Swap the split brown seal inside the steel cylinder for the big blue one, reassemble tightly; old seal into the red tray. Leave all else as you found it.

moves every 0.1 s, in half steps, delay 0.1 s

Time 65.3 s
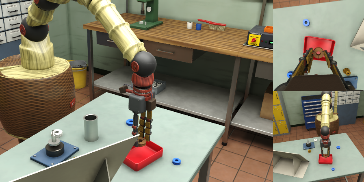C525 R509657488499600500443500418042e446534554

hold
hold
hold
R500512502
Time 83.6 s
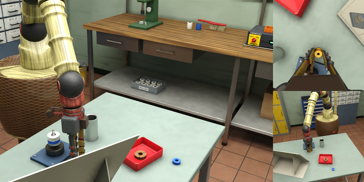C525 R453669476500600500484500401028e419527545

R496456504500454500500
R488426507498426500500
R475410516498408502500
R460406525500398502500
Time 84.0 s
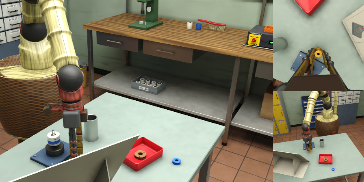C525 R452662477500600500514500401028e417522548

R448414533502394502500
R440424536502394502500
R435432538500394502500
R437450538500394502500
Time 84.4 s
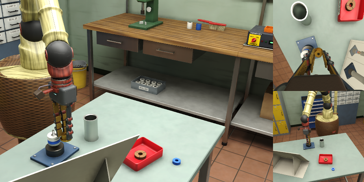C525 R441643483500600500583500444028e407507561

R444470534500398502500
R463494522502414502500
R483510511502436502500
R496512504502466500500
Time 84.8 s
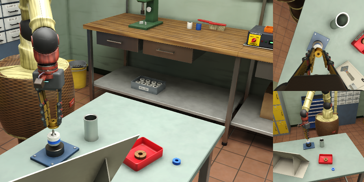C525 R432639489500600500600500506028e403504565

R500502502500488500500
hold
hold
hold
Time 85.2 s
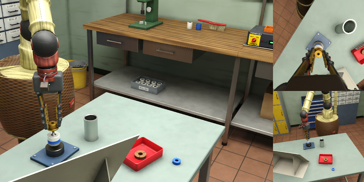C525 R432641489500600500599500516028e403504565

R498496502
R498500502
R498508502
R498514502
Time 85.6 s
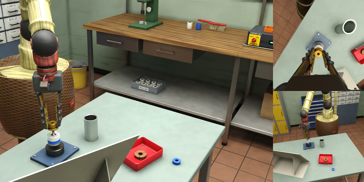C525 R432641489500600500599500516028e403504564

R498518502
R498516502
R498516502498500500500
R498510502
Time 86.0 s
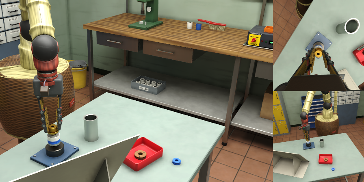C525 R432645489500600500599500516028e403506563

R498504502
hold
hold
R498502502500516500500
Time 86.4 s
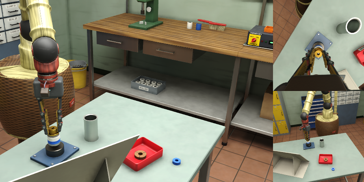C525 R432646489500600500599500516028e404506562

R498502502500536500500
R498502502500568498500
R498502502500596498500
R498502502500614498500
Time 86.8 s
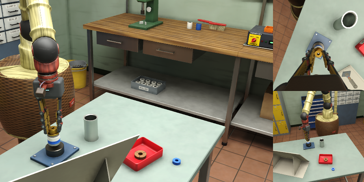C525 R432646489500600500598500483028e404506562

R498502502500618498500
R498502502500616498500
R498502502500616498500
R498502502498618498500
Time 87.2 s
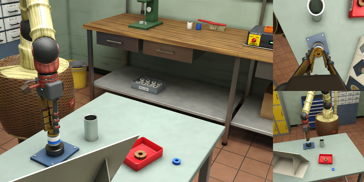C525 R432646489500600500555500416028e404506562

R498502502498618498500
R498502502498616498500
R498502502500616498500
R498502502500616498500
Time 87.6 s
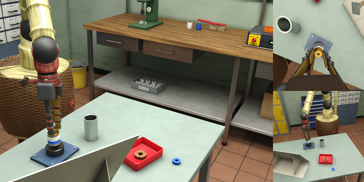C525 R432646489500600500486500401028e404506562

R498502504500618498500
R498502504498618498500
R500502502500618498500
R500500502500616498500
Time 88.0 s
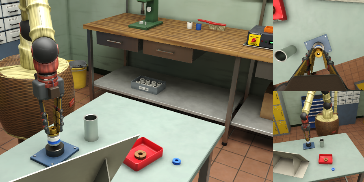C525 R432646489500600499413500451028e404506562

R500500502500616498500
R500500502500616498500
R500500502500618498500
R500500502498618498500
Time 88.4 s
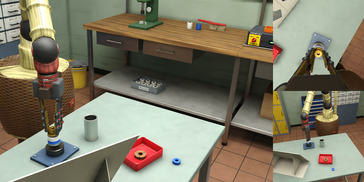C525 R431646489500600500405499530028e404507562

R500500502498616498500
R500500502498616498500
R500500502498616498500
R500500502498616498500
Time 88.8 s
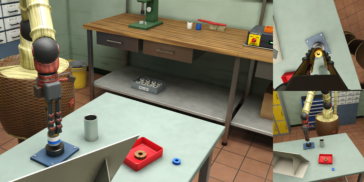C525 R432646489499600500448499585028e404507562

R498500502498618498510
R498500500498618498509
R498500500498610498500
R498500502498570498500
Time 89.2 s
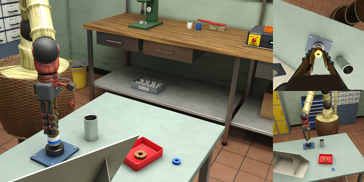C525 R432646489499600500537500593029e404507562

R498500502498530498500
hold
R500496504500500500500
hold
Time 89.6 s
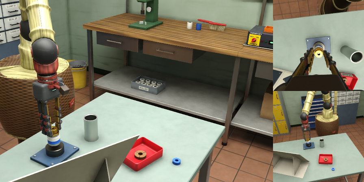C525 R432647489500600500556500583037e404507562

hold
hold
R496494502500484500500
R496492502500464500500
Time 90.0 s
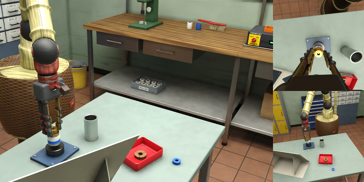C525 R432647489500600500556500583037e404507562

R498492502498432500500
R498494502498404500500
R498496504500388502500
R498498502500384502500
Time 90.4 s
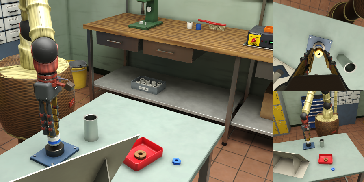C525 R431646489500600500505500600037e403506562

R500498502500384500500
R500496502500384500500
R498496504500386502500
R498496502500386502500
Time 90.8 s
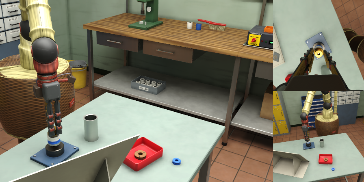C525 R432646489500600500430500572037e403506562

R498496502500384500500
R498496502500384500500
R498498504500384500500
R498498504498386502500
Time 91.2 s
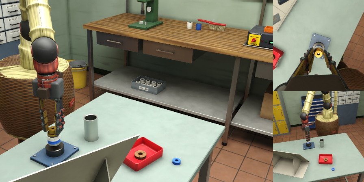C525 R431646489500600500400500508037e403506562

R498496502498386502500
R500496502500384500500
R500496502500384500500
R498496502500384502500
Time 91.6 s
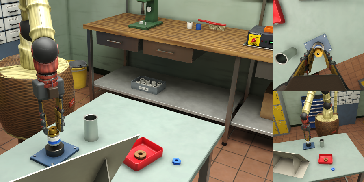C525 R432646489500600500433500425037e403506562

R498496502498386502500
R498496502500386500500
R498496504500384500500
R498496502500384502500
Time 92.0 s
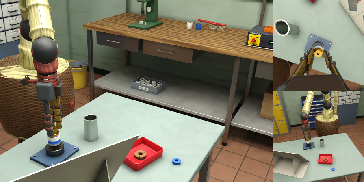C525 R431646489500600500498500400037e403506562

R500498502498384502500
R500498502498386500500
R498496504500386500500
R498494502500384502500
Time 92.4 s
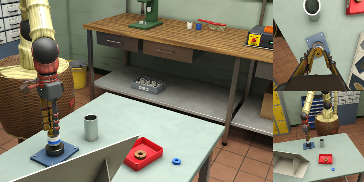C525 R432646489500600500572500431037e403506562

R498496502500384502500
R500498502500392500500
R498498504500430500500
R498496502
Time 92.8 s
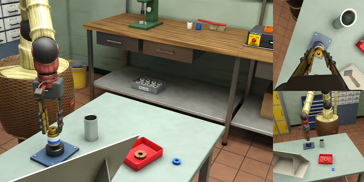C525 R432646489500600500600500504037e404506562

hold
R498496502500500500482
hold
hold
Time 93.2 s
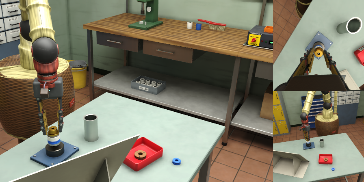C525 R431646489500600500599500516037e404506562

hold
hold
hold
hold
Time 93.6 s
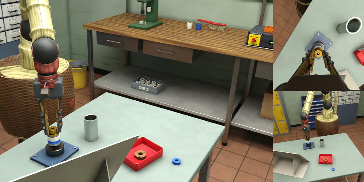C525 R432646489500600500599500516029e404506562

hold
R496496502500504500500
R496496502500516500500
R496496502498534500500
R496496502498568498500
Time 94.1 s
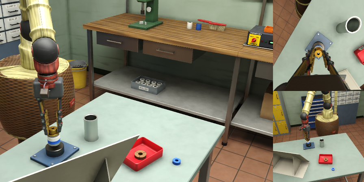C525 R432646489500600500599500512028e403506562

R496496502500598498500
R496496502500614498500
R498496502500616498500
R498496504500616500500
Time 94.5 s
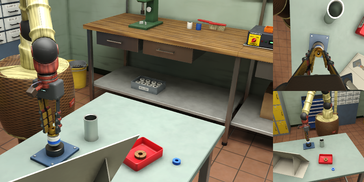C525 R432646489500600500583500445028e403506562

R498496504500616498500
R498496502500616498500
R498496502500616498500
R498496502500616500500
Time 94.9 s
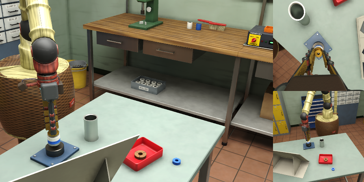C525 R431646489500600500516500401028e403506562

R498496502500616498500
R500496502500616498500
R500496502500616498500
R500496502500616498500
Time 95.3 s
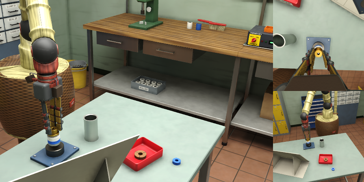C525 R431646489500600500447500415028e403506562

R500496500500616498500
R500496500500614498500
R498496500500614498500
R498496500498616498500
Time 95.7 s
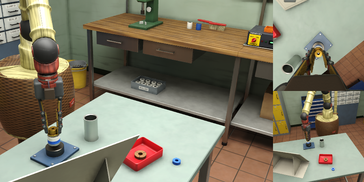C525 R431647489499600500402499480028e404507562

R498496500498616498500
R498496500498616498500
R498496500498616498500
R498494500498616498500
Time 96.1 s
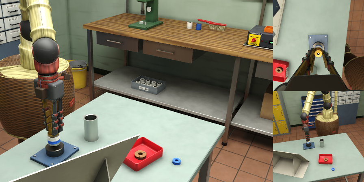C525 R432647489499600501425499566028e404507562

R498494500498616498500
R496494500498616498500
R496494500498616500510
R496494500498616500508
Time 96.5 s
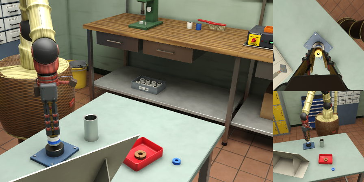C525 R432647489500600501498499600028e403507562

R496494500498608500500
R496494502498570500500
R496494502498528500500
hold
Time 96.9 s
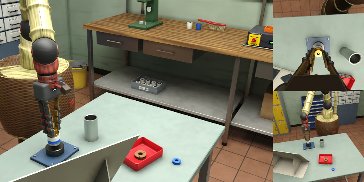C525 R432646489500600500556500583033e403506562

hold
hold
hold
R498498502500484500500
